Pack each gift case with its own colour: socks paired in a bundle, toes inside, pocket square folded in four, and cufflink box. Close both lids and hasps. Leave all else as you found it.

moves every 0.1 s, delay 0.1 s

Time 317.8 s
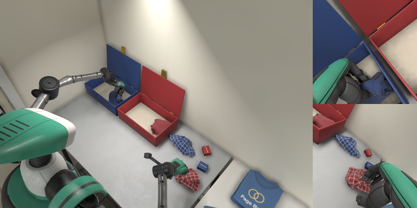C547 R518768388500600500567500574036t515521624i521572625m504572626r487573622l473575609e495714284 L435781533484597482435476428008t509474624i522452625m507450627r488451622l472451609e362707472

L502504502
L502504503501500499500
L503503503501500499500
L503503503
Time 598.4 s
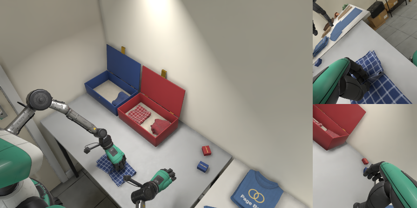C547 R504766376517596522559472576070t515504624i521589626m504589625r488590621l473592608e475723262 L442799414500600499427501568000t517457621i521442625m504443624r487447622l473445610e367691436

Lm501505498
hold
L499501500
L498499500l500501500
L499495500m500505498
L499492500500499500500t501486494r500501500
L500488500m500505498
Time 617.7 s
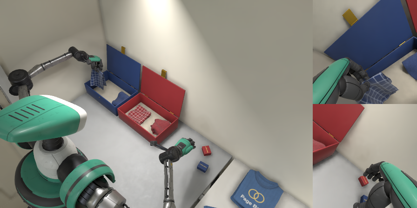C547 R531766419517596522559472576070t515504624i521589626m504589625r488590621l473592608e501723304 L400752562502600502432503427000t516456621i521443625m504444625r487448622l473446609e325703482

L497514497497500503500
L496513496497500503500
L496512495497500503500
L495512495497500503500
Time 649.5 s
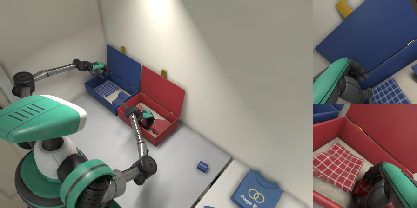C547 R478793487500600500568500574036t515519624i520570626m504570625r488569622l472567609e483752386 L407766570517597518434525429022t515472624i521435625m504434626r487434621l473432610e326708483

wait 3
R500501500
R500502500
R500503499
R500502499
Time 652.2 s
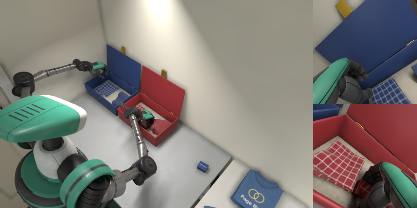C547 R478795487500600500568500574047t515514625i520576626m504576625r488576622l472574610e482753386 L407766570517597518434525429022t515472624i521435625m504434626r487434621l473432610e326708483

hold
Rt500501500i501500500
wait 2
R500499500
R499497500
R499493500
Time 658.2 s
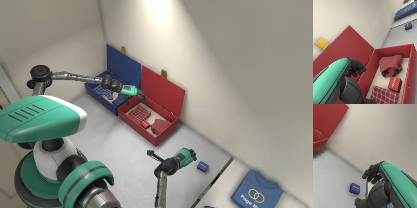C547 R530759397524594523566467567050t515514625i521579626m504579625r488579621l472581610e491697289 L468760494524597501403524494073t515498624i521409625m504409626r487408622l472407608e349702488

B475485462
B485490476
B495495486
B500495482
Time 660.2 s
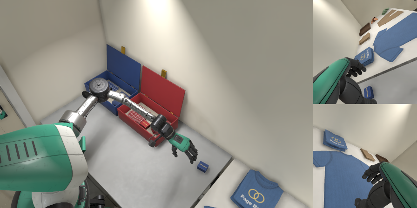C547 R530759288533594507592466521050t515514625i521579626m504579625r488579621l472581610e437697219 L531759404521597488415524547073t515498624i521409625m504409626r487408622l472407608e429702463

L504502501
L508505503501501501500
L513508505501501502500
L516509505501501503500
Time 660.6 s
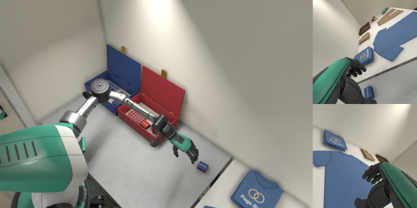C547 R530759288533594507592466521050t515514625i521579626m504579625r488579621l472581610e437697219 L533760405520597489416523548073t515498624i521409625m504409626r487408622l472407608e430702462

L518511506501501503500
L519513506502502503500
L520515507502502503500
L521516507503502504500
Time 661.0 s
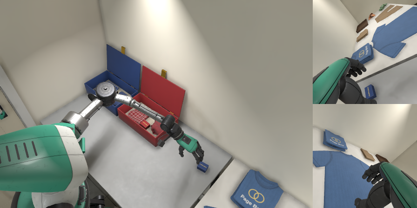C547 R531759288533594507592466521050t515514625i521579626m504579625r488579621l472581610e437697219 L540765407516598491416518550073t515498624i521409625m504409626r487408622l472407608e436705459

L521517507503502504500
L520518507503502504500
L519520507503502504500
L518520506503502504500
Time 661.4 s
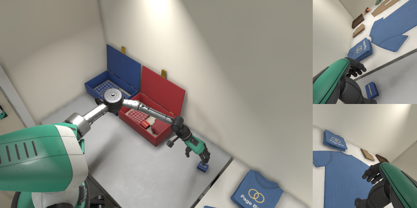C547 R531759288533594507592466521050t515514625i521579626m504579625r488579621l472581610e437697219 L548773410509599494416511553073t515498624i521409625m504409626r487408622l472407608e445709453

L516520505503501504500e519510481
L515519504502501503500e518509481
L513518503502501503500
L511517503502501503500
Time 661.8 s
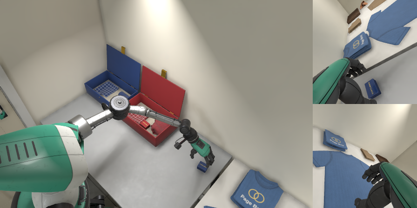C547 R531759288533594507592466521050t515514625i521579626m504579625r488579621l472581610e437697219 L554781412504600497417505556073t515498624i521409625m504409626r487408622l472407608e453714445

L509513503502501502500
L507511502502501502500
L504506501
hold
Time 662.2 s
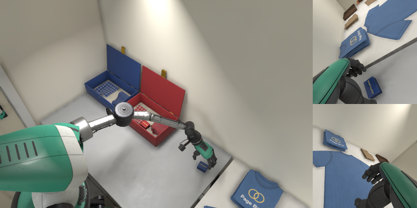C547 R531759288533594507592466521050t515514625i521579626m504579625r488579621l472581610e437697219 L557786413500600500418500557073t515498624i521409625m504409626r487408622l472407608e458718438

hold
hold
L500503501
L500508501
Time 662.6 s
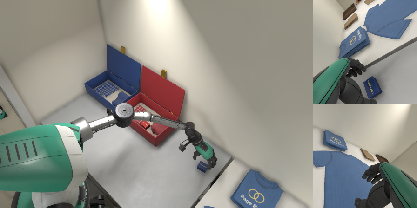C547 R531759288533594507592466521050t515514625i521579626m504579625r488579621l472581610e437697219 L557786413500600500418500557073t515498624i521409625m504409626r487408622l472407608e458719438

L500512500500499500500
L501514500
L501516501
L501516501
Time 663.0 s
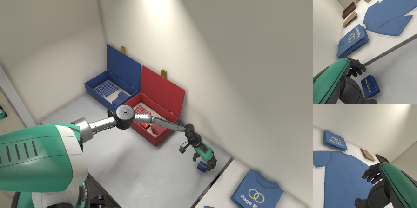C547 R531759288533594507592466521050t515514625i521579626m504579625r488579621l472581610e437697219 L558791414500600500417500556073t515498624i521409625m504409626r487408622l472407608e459721437

L500513500500499500500
L500510501
L500505501
hold
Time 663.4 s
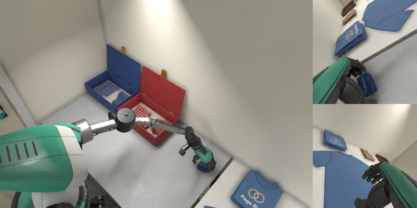C547 R531759288533594507592466521050t515514625i521579626m504579625r488579621l472581610e437697219 L558797414500600500417500555073t515498624i521409625m504409626r487408622l472407608e459725435

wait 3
Lt500497500i500503500m500503500r500502500l500502501
Lt500495500i500505500m500505500r500505500l500504501
Lt500495500i500505500l500504501
Lt500495500i500505500m500505500r500505500l500505501
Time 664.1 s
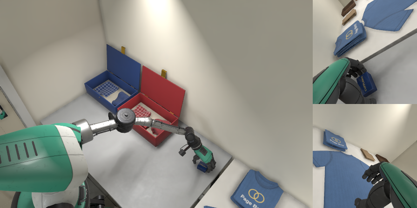C547 R531759288533594507592466521050t515514625i521579626m504579625r488579621l472581610e437697219 L558797414500600500417500555066t515494624i521413625m504413626r487412622l472410609e459725434

Lt500495500i500505500m500505500r500505500l500506500
Lt500495500i500505500m500505500r500505500l500506500
Lt500496500i500505500m500505500r500505500l500504500
Lt500496500i500505500m500506500r500505500l500505500
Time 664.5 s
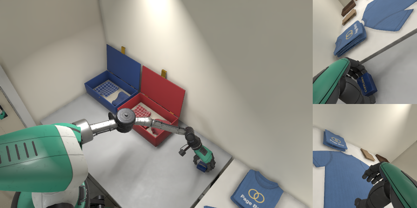C547 R531759288533594507592466521050t515514625i521579626m504579625r488579621l472581610e437697219 L558797414500600500417500555054t515488624i521419625m504419626r487418622l473417609e459725434

Lt500496500i500505500m500506499r500505500l500505500
Lt500496500i500505500m500506499r500505500l500505500
Lt499500500i499500500m500501500r500506500l500505500
Lt500494500i500502500m500501500r500505500
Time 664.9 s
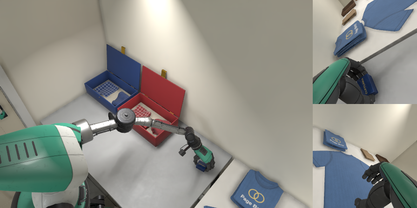C547 R531759288533594507592466521050t515514625i521579626m504579625r488579621l472581610e437697219 L558797414500600500417500555048t515487625i521424625m504424625r487424622l473423609e459725434

Lt501487498i500504499m500502499r500501500
Lt501483498i500507499m500503499r500502499
Lt500485498
Lt500485498i500509499m501506499l500502500
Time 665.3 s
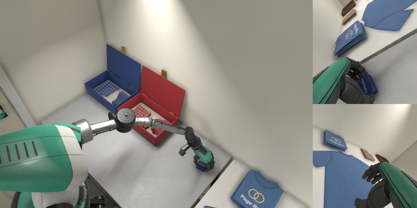C547 R531759288533594507592466521050t515514625i521579626m504579625r488579621l472581610e437697219 L558797414500600500417500555046t516485624i521424625m504424625r487424622l473426609e459725434

Lt499485498
Lr501502500
Lm500505499
hold
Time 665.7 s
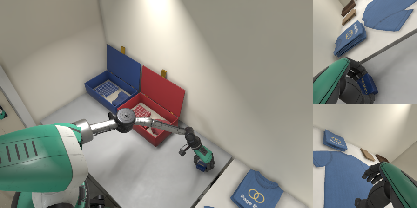C547 R531759288533594507592466521050t515514625i521579626m504579625r488579621l472581610e437697219 L558797414500600500417500555046t516485624i521424625m504424625r487424622l473428609e459725434

L500497500
L499493500500500499500
L498487500
L497484501500499499500
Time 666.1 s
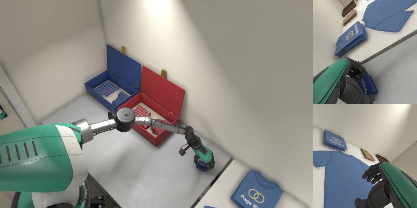C547 R531759288533594507592466521050t515514625i521579626m504579625r488579621l472581610e437697219 L558795414500600500417500555046t515485624i521424625m504424625r488424622l473428609e459724435

L497481500
L496480501500498500500e495484510
L495479502500498499500e494482512
L494479503499497499500
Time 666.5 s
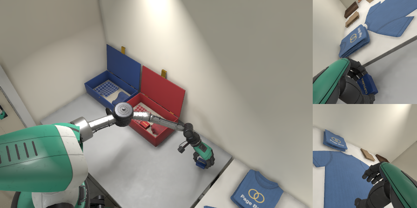C547 R531759288533594507592466521050t515514625i521579626m504579625r488579621l472581610e437697219 L556788414501600500416501554046t515485624i521424625m504424625r488424622l473428609e457720439

L492479504499496499500
L490478507499494499500
L486478510499493498500
L482478512499491498500
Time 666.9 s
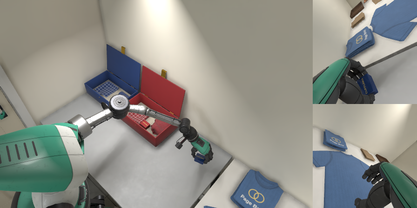C547 R531759288533594507592466521050t515514625i521579626m504579625r488579621l472581610e437697219 L553779416503600499412504548046t515485624i521424625m504424625r488424622l473428609e452713446

L480478514499489497500
L478479517499488497500e472477521
L476481518499487498500
L476482519499487498500
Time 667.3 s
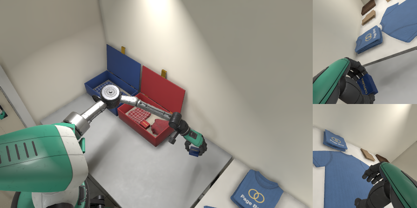C547 R531759288533594507592466521050t515514625i521579626m504579625r488579621l472581610e437697219 L545771422508600498406508534046t515485624i521424625m504424625r488424622l473428609e442705455

L476485520499487498500
L477488520499488498500
L478490520499489499500
L479490520500490499500
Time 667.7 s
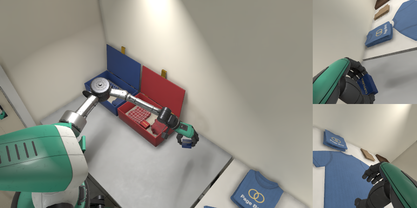C547 R531759288533594507592466521050t515514625i521579626m504579625r488579621l472581610e437697219 L536765430512599498402512517046t515485624i521424625m504424625r488424622l473428609e430700462

L479491520500491500500e475499510
L479492520500491500500e474499507
L480493520500492499500
L480495520500492499500
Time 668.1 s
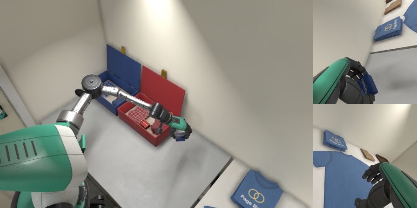C547 R531759288533594507592466521050t515514625i521579626m504579625r488579621l472581610e437697219 L528761438513599500401513504046t515485624i521424625m504424625r488424622l473428609e420699466

L482494520500492500500
L483495519500493500500
L483496518500494500500
L484497517500494500500
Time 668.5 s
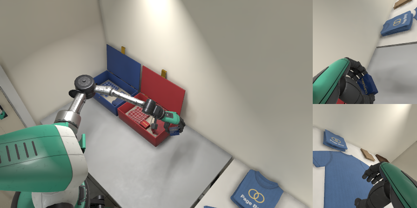C547 R531759288533594507592466521050t515514625i521579626m504579625r488579621l472581610e437697219 L520760446514599501401514494046t515485624i521424625m504424625r488424622l473428609e410702469

L486497516500494500500
L487499515500495500500
L489499513500496500500
L490500511501497500500
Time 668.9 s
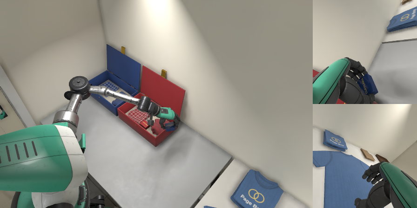C547 R531759288533594507592466521050t515514625i521579626m504579625r488579621l472581610e437697219 L515759453514599502402514486046t515485624i521424625m504424625r488424622l473428609e402705470

L493499508501498500500
hold
hold
L500500500
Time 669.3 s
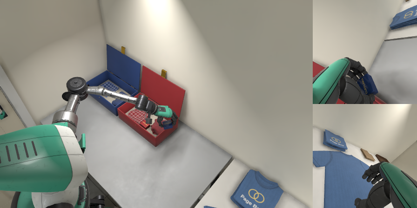C547 R530759288533594507592466521050t515514625i521579626m504579625r488579621l472581610e437697219 L512759456514599503402515484046t515485624i521424625m504424625r488424622l473428609e399706470

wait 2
B500502507
B500506521
B499511538
B499514552
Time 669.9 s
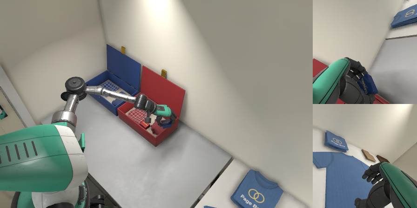C547 R532759292533594508591466523050t515514625i521579626m504579625r488579621l472581610e440697221 L509759459514599504403514482046t515485624i521424625m504424625r488424622l473428609e396706471

Lt501485498i499508499r500503499 B498517564
B498519572
B498521576
B498521577
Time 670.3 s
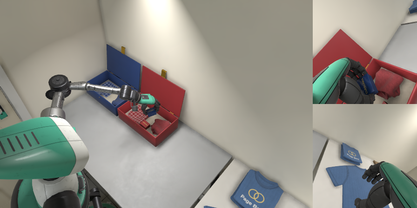C547 R536759322531594514586466538050t515514625i521579626m504579625r488579621l472581610e457697236 L486759483513599506407514466046t516485624i521424625m504424625r488425621l473428609e372706475

B498520574
B498518567
B499515556
B499512542
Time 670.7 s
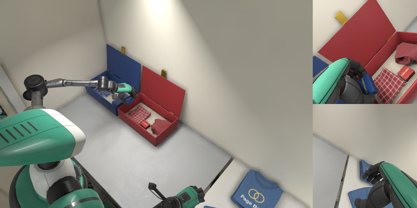C547 R533759358528594519577466554050t515514625i521579626m504579625r488579621l472581610e474697257 L452759505512599508416514447046t516485624i521424625m504424625r487425621l473428609e342706475

B499507526
Lt499484498m500504500r500502500 B501504514
B506505517
B513511530
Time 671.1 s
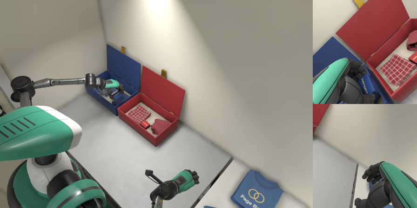C547 R530759373526594522572466561050t515514625i521579626m504579625r488579621l472581610e480697268 L436759513511599509421515440046t516485624i521424625m504424626r487425621l473428609e329706473

B518516542
B518516541
B513511529
hold
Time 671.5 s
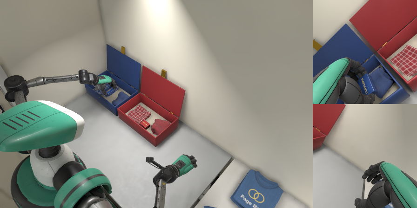C547 R529759395524594524565466568050t515514625i521579626m504579625r488579621l472581610e489697285 L422759525510599510427514433046t516485625i521424626m504424626r487424622l473428609e319706474

hold
hold
hold
hold
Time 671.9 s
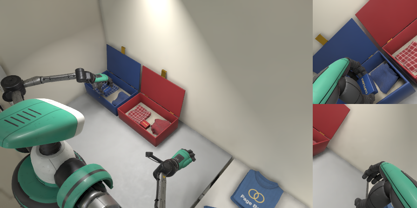C547 R529759399523594525564466569050t515514625i521579626m504579625r488579621l472581610e491697289 L419758526510599511429515431046t515485625i521424626m504424626r487424622l473428609e317706474

hold
hold
hold
hold
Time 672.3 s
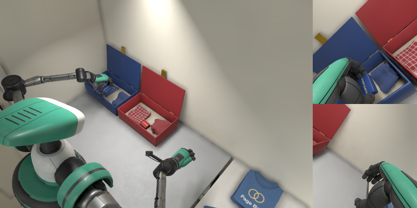C547 R529759400523594525564466569050t515514625i521579626m504579625r488579621l472581610e491697289 L419759527510599510429514431046t515485625i521424626m504424626r487424622l473428609e317706475

Lt499485498m501505499
hold
L500501505
L500501509499499501500
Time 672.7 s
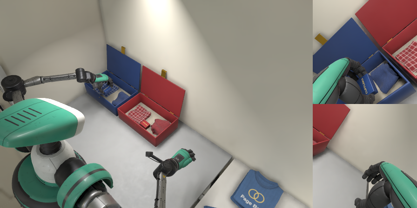C547 R529759400523594525564466569050t515514625i521579626m504579625r488579621l472581610e491697289 L419759527510599510429514431046t515485625i521424626m504424626r487424622l473428609e317706475

L500503514498499502500
L499505517498499502500
L499508520498499502500
L499509521498498502500
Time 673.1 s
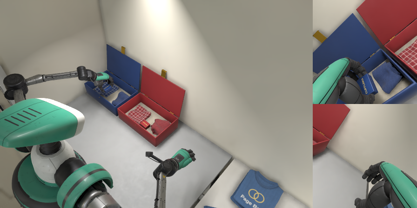C547 R529759399523594525564466569050t515514625i521579626m504579625r488579621l472581610e491697289 L419760532508599508429511430046t515485625i521424626m504424626r487424622l473428609e320705476

L500512520497498502500
L500513518497498502500
L500516515498499502500
L500517513498499502500
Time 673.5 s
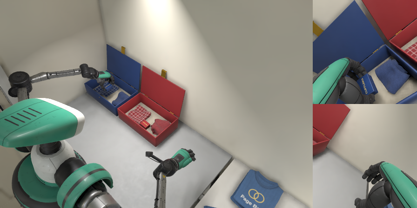C547 R529759400523594525564466569050t515514625i521579626m504579625r488579621l472581610e491697289 L418765540505600505431507428046t515485625i521424626m504424626r487424622l473428609e326704479

L500521511498499502500
L500523510498498502500
L500525507498498502500
L501525505
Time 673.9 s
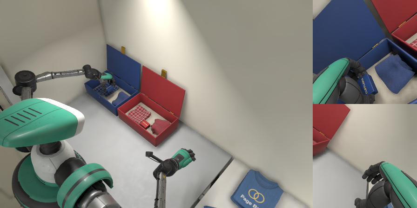C547 R529759400523594525564466569050t515514625i521579626m504579625r488579621l472581610e491697289 L418773544502600502432502427046t515485625i521424626m504424626r487424622l473428609e331705482

L500524503499500501500
L500522501
L500519501
L500518500
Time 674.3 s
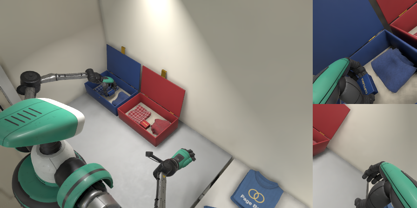C547 R529759400523594525564466569050t515514625i521579626m504579625r488579621l472581610e491697289 L418783546500600500432500427046t515485625i521424626m504424626r487424622l473428609e335707483

L500515500
L500511500
L500506499
hold
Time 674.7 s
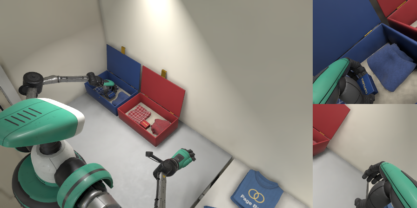C547 R529759400523594525564466569050t515514625i521579626m504579625r488579621l472581610e491697289 L418790546500600500432500427046t515485625i521424626m504424626r487424622l473428609e337709484

L500500500
hold
hold
L499503500
L499506500
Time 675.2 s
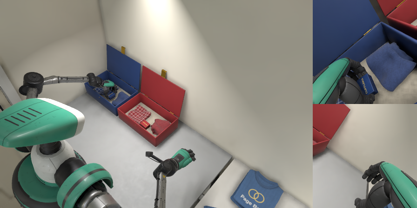C547 R529759400523594525564466569050t515514625i521579626m504579625r488579621l472581610e491697289 L418790546500600500432500427046t515485625i521424626m504424626r487424622l473428609e337709484

L499509499
L500508499
L500505500
hold
